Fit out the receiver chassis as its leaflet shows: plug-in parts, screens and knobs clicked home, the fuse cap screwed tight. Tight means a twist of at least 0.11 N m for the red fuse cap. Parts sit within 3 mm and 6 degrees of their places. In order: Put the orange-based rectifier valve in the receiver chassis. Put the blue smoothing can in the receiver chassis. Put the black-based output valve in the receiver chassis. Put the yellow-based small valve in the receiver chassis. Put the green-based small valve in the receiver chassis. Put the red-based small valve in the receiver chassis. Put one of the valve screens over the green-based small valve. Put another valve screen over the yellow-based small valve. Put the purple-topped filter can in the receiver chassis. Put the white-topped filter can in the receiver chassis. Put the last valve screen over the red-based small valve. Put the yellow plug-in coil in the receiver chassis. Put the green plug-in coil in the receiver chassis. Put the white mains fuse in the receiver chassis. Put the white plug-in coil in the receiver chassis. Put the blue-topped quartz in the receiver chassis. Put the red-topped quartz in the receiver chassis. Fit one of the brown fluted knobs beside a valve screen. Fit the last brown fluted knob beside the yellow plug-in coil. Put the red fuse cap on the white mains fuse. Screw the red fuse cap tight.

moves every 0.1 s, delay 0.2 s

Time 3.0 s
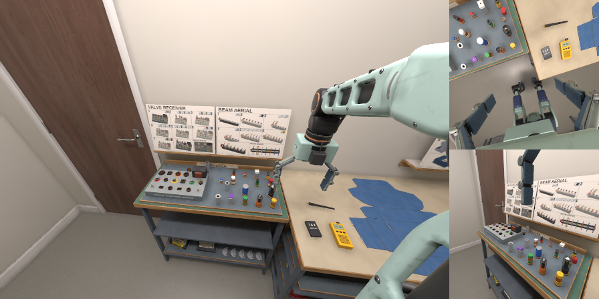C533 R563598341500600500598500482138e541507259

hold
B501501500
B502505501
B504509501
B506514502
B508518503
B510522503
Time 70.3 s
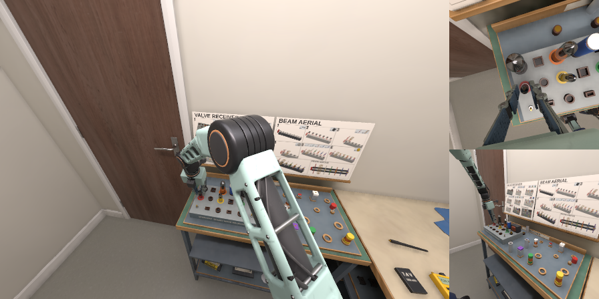C533 R468650383505597524598500481028e507533306

R524475489499500500500
R536483484498500501500
R545490481497500501516
R549497479495500500500
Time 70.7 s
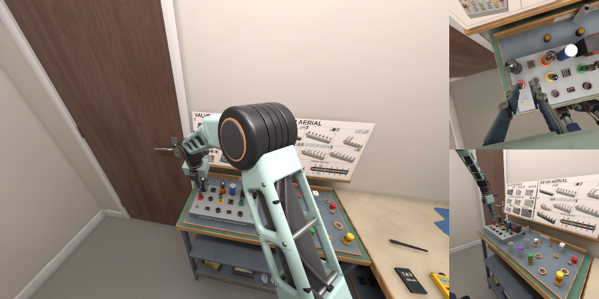C533 R476638380504597524598500481028e515525299

R550502478495500500500
R551505477495500501500
R552506477495500501500
R551507477494500500500
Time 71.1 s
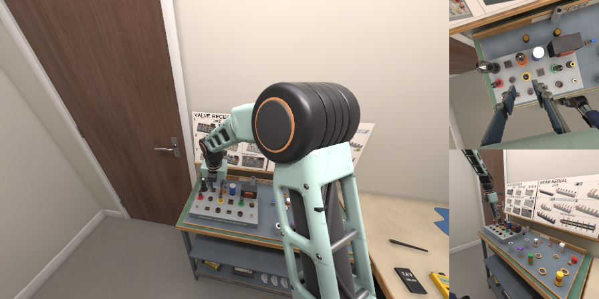C533 R497637370503598518598500481044e527518292

R550508477494500500500
R551507477495500501500
R551507478495500501500
R550507478495500500500
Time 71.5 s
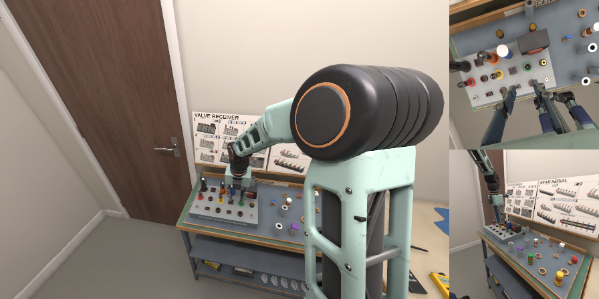C533 R519640360501599511598501482044e536515286

R550508477495500500500
R551509477495500500500
R550511478495500500500
R542516481
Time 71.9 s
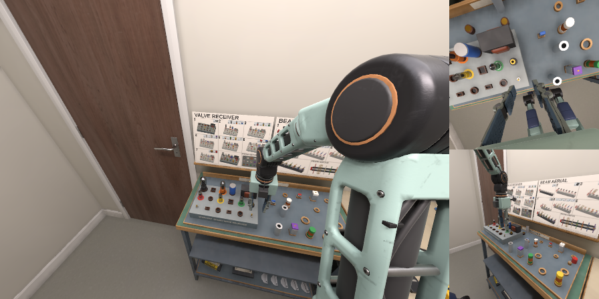C533 R539643351500600505598501482044e541513284

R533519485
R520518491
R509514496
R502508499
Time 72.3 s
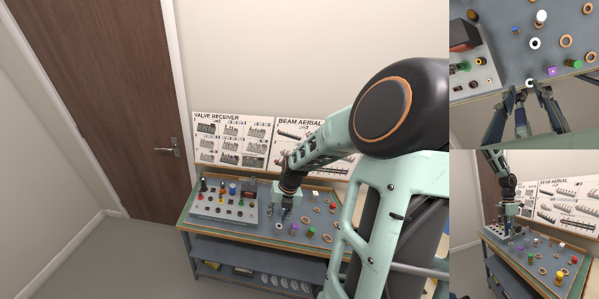C533 R558650343499600501598501482044e549515286

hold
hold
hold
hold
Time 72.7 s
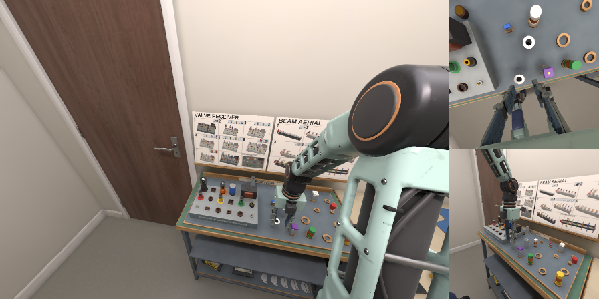C533 R559653342500600501598500482044e549516287

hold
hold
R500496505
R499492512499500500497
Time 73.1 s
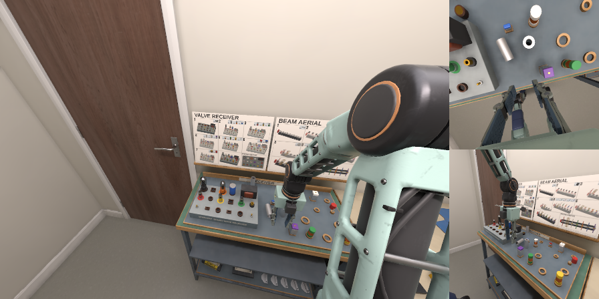C533 R559653342500600501598500482044e549516287

R498494524499498500500
R497500534500495500500
R496506542500493500500e508517528
R496511546500492500500
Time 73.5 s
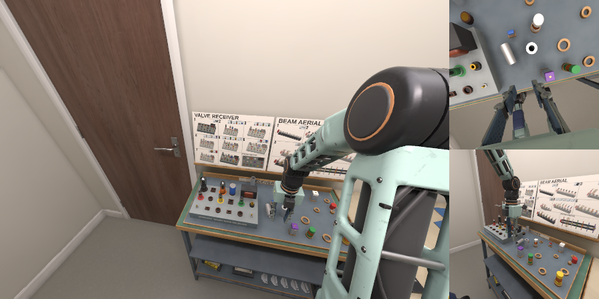C533 R559651349500600500599500484041e549518292

R497517539501494500500
R498520527501496500500
R499517514
R500512505
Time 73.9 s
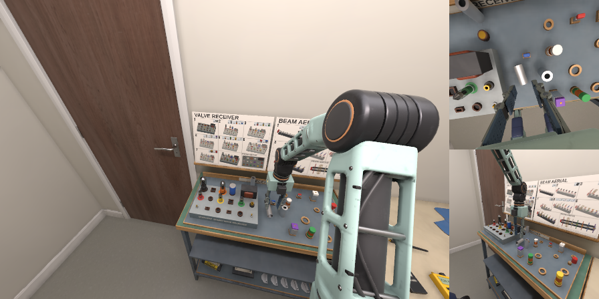C533 R557657367500600499600500493041e552527305

R500506501
R500502500
hold
hold
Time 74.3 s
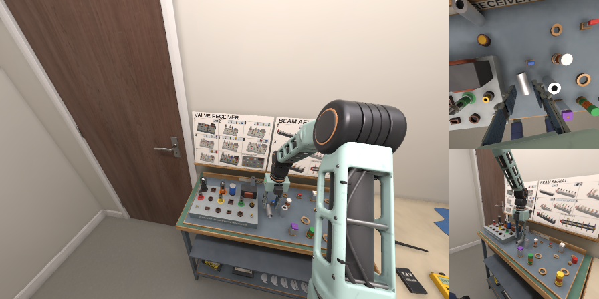C533 R557661369500600500600500494041e552529308

R500506500500498500500
R499513501500496500500
R499517501
R500517500
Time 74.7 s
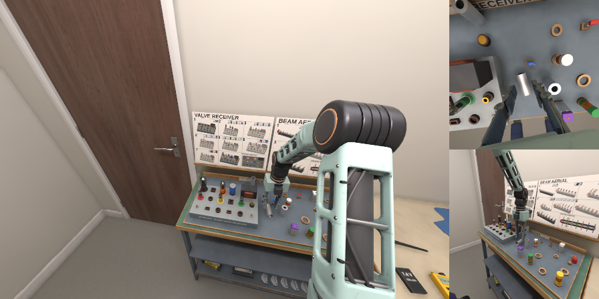C533 R557663369500600500600500496041e553531309

R500514499
R500509500
hold
R500501500
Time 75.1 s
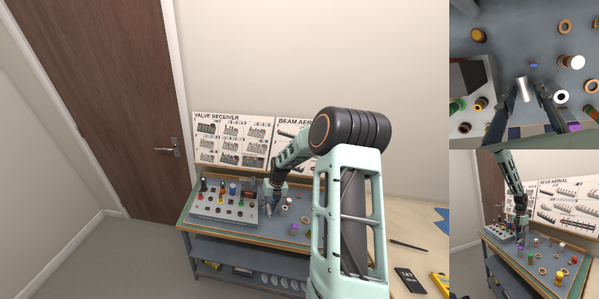C533 R556669369500600500600500498041e553534312

R500500500500500500460
hold
hold
hold
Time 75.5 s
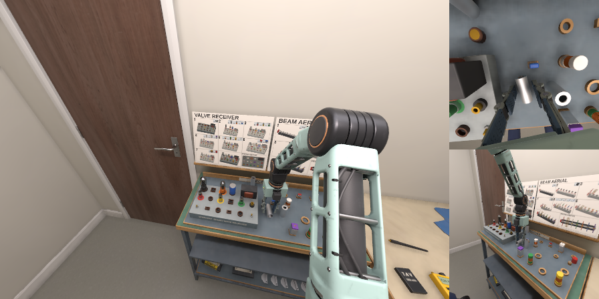C533 R557670369500600500600500498034e553534312

hold
hold
hold
hold
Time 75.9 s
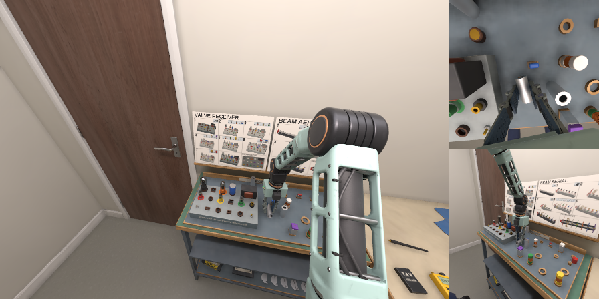C533 R557670369500600500600500498026e553534312

R500494498
R500487497
R499485493500503500500
R499487490500506500500
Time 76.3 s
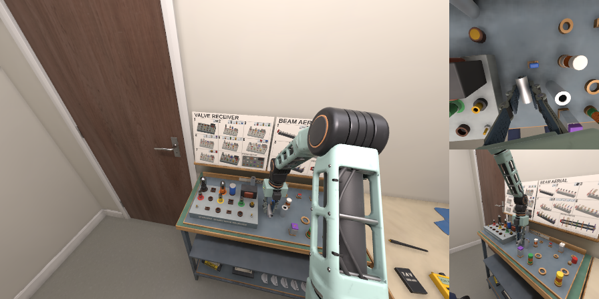C533 R557669369500600500600500498026e553533311

R500492491500511500500
R500496494500516500500
R500499497500518500500
R500499497499518500500
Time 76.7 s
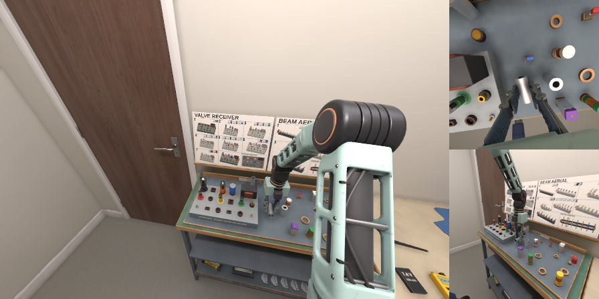C533 R556664365500600500599500485026e551529307

R500499497500518500500
R500500497500518500500
R500500497500518500500
R500500497500518500500
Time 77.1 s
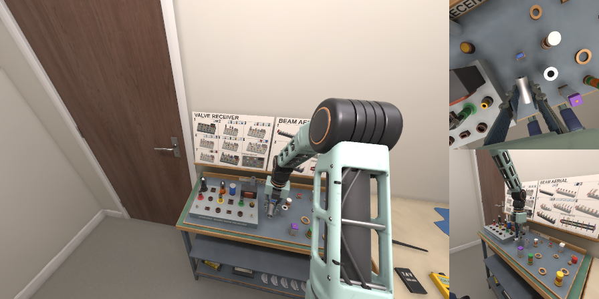C533 R556663364500600500593500462026e549528307

R500500497500518500500
R500500497500518500500
R500500497500518500500
R499500496500518500500
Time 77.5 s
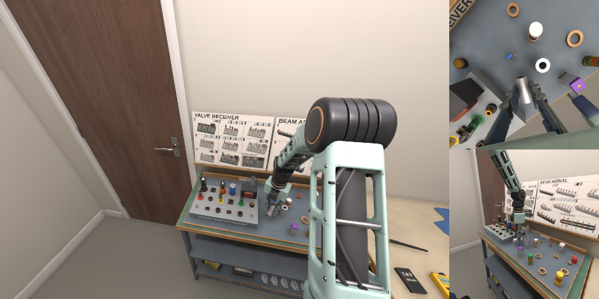C533 R556663363500600500576500435026e546527306

R500500497500518500500
R500500497500518500500
R500500497500518500500
R499500497500518499500
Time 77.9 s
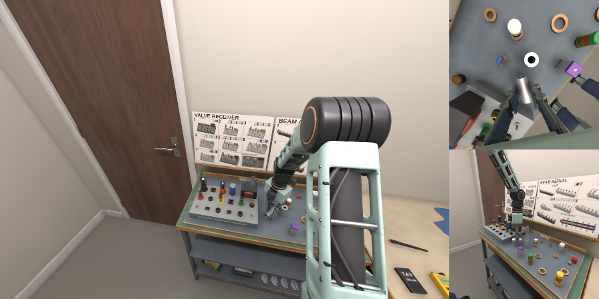C533 R556663361500600500556500417026e543527306

R500500497500518499500
R500501497500518500500
R500501497500518500500
R500500497500517500500
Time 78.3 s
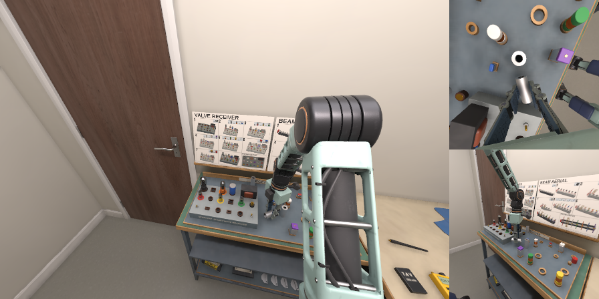C533 R556663360500600500534500406026e541526306

R500500497500517500500
R500500497500518500500
R500501496500518500500
R500501496500518500500
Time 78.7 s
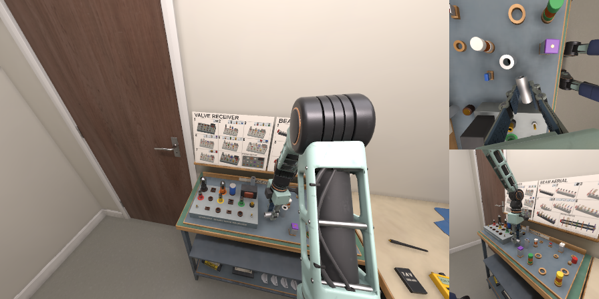C533 R556664359500600500504500400026e538526306

R500501497500518500500
R500501498500518500500
R500501497499518500500
R500501496500518500500
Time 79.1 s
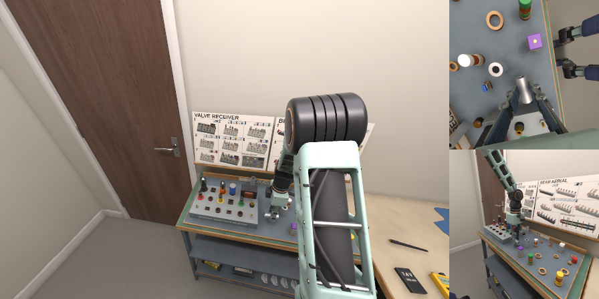C533 R556664357500600500477501403026e535526306

R499502494500516500500
R499504492500513500500
R500507492500508500500
R500509493
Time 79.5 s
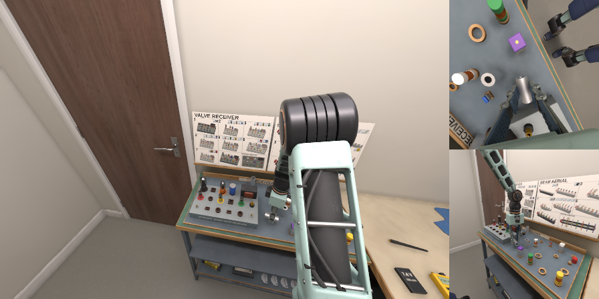C533 R556665355500600500455500411026e533526306

R500507496
hold
hold
hold
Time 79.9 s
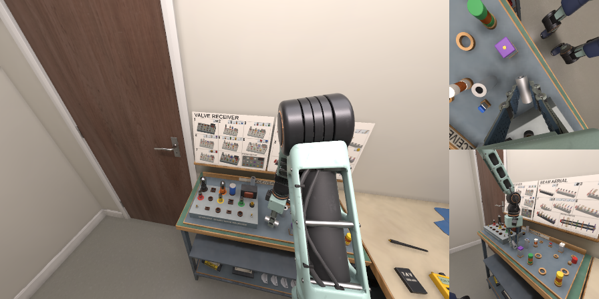C533 R556668353500600500449500414026e533527306

R500501500
R500503500
R500505499
R500506499
R500506499
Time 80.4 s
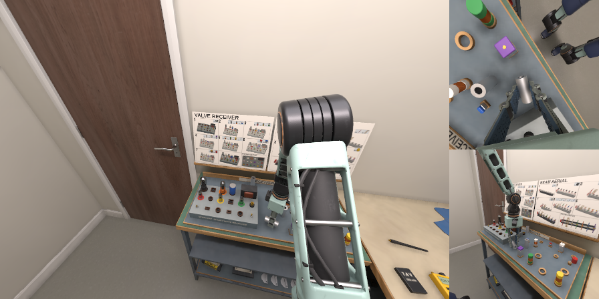C533 R556669353500600500449500414026e533528307

R500506500
R500500500
hold
hold
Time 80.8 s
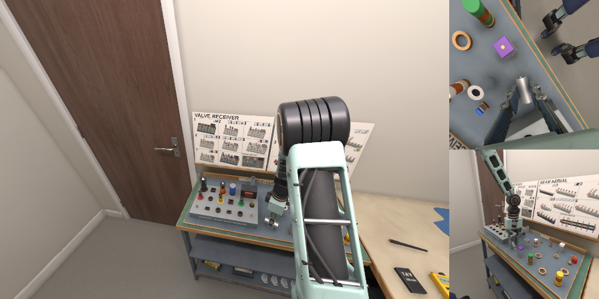C533 R556670353500600500449500414026e534528308

hold
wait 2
R500500500500500500510
hold
hold
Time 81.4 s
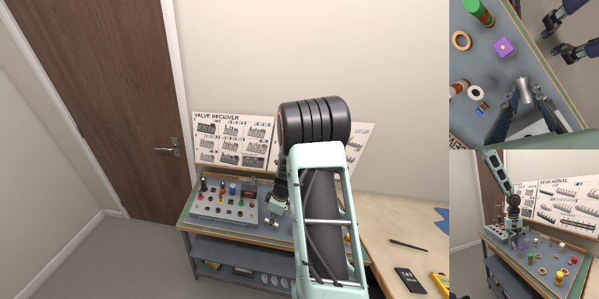C533 R556670352500600500449500414026e534528308

hold
hold
hold
R500500500502500503506
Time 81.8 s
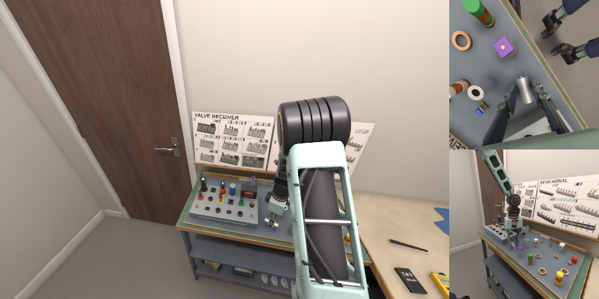C533 R556670352500600500449500414036e534528308

R500500500504500507500
R502499499506500511500
R501498499508500514500
R501498499509501516500
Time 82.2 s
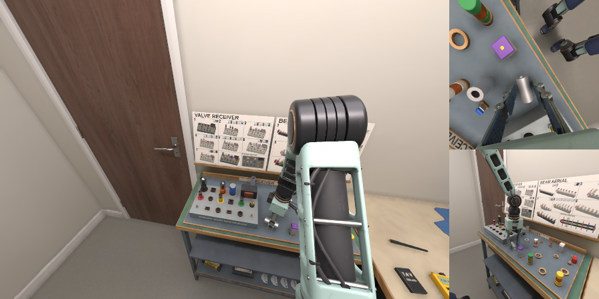C533 R556670352491599505449500414042e542527306

R502498499510501517500
R502498499510500517500
R502498498510500517500
R503499499510500516500
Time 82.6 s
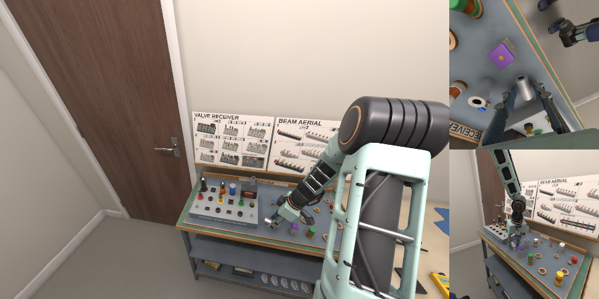C533 R557669352468593519449500414042e564527300

R503499499510500516500
R503499499509500516500
R503499498509500514500
R502500498507500510500
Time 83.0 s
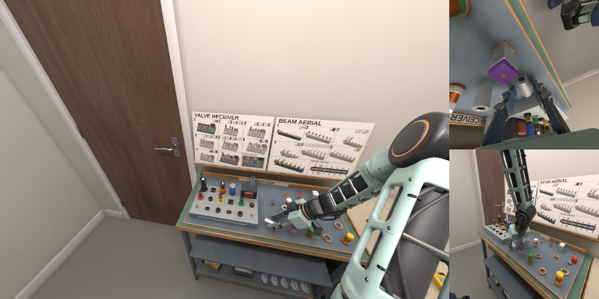C533 R558669351448580531449500414042e584534295

R501500499504501507500
R500500500
R500500500501500501500
hold
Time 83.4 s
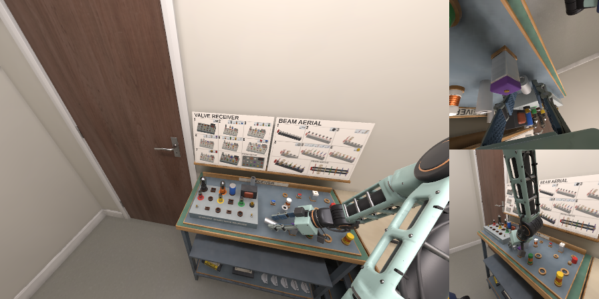C533 R558669351440571537448500415042e592539292

R500500500
hold
R499503500
R499507499499500500460
R499505499499500500460
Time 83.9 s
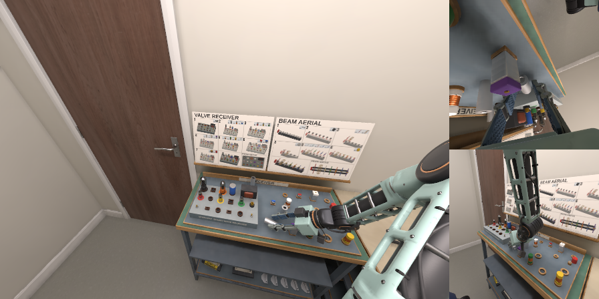C533 R558669351440571537448501415042e593539292

R500502499500500500460
hold
R500500500
hold
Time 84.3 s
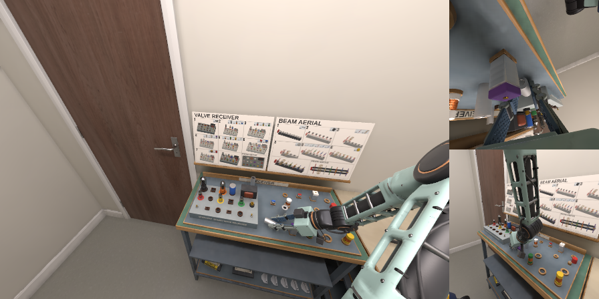C533 R558670351440571537448500415027e593540292

hold
hold
R500494500
R499486501
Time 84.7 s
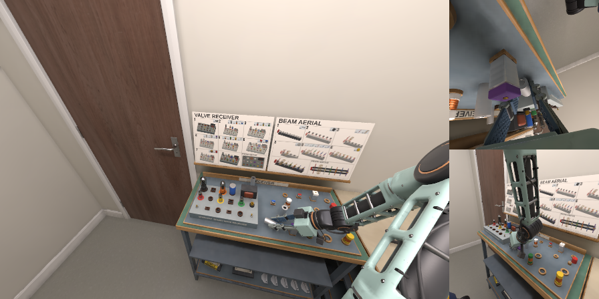C533 R558670350440571537448500415026e593540292

R495475502
R491468505500499499500
R487470507498498494500
R486477508497496488500
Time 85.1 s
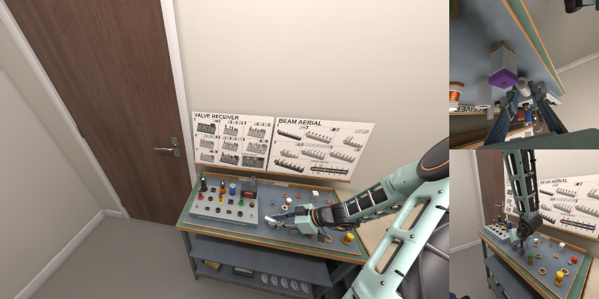C533 R557664351440571537448500415026e589535290

R486484507496495485500
R488488505496494484500
R490490506496494483500
R489490506496495483500
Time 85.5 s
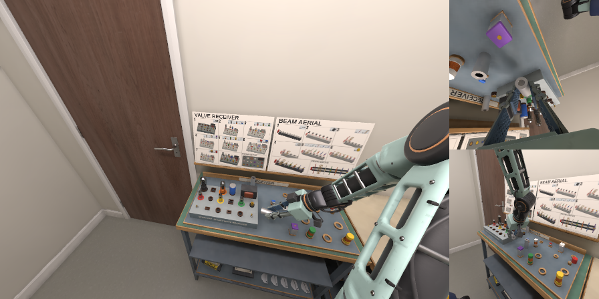C533 R551653354452582530454505411026e568521288

R488491507496495483500
R489491507496495482500
R489492507495495482500
R488492507496495482500
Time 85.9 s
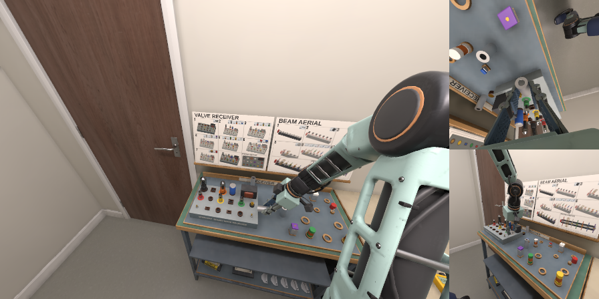C533 R546649357472594522463510407026e551516288

R488493506496495483500
R488492507496495483500
R488492507496495483500
R487493507496494482500
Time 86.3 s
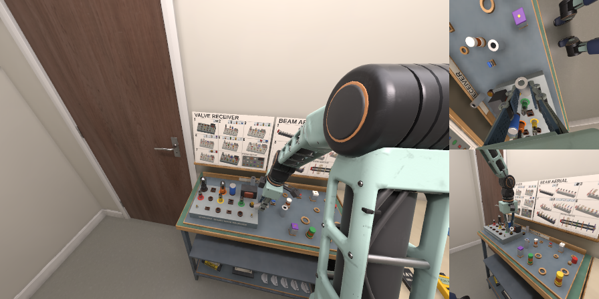C533 R541646360496599514474513404026e537515288

R488494507496495482500
R488493508496495482500
R487493507496495482500
R487493507496495483500
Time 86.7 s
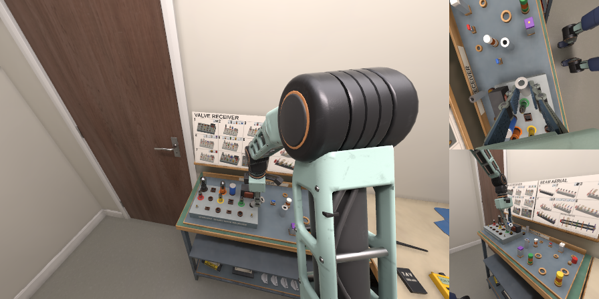C533 R536642363521597509485512402026e523518291

R487493507496494483500
R488493507496494483500
R488493507497495483500e475516511
R487492508497495483500
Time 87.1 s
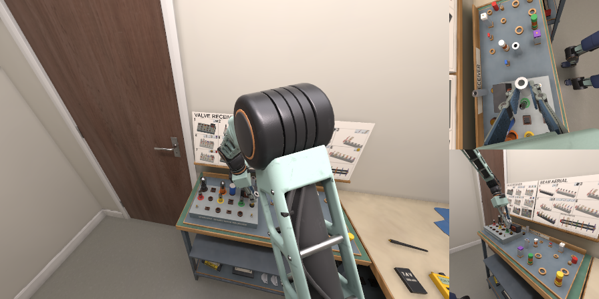C533 R531640366542590506495509400026e514522294

R484492509496495483500
R482492510496495484500
R480497510498496489500
R481502509499498495500
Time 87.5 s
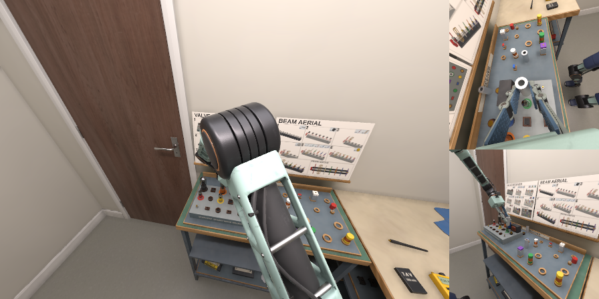C533 R524636370565576505505502400026e500533300

R489507506
R497510502
R500508500
R500503500
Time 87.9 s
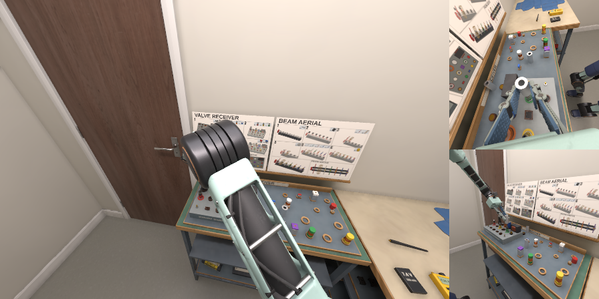C533 R518637373571570505507500400026e495538303

hold
hold
R501503500
R501507500
R501512500
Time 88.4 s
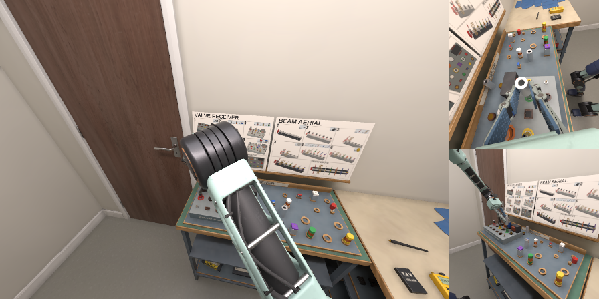C533 R518638373571571505508500400026e495539303

R500516500
R500518500
R500518499
R500515500
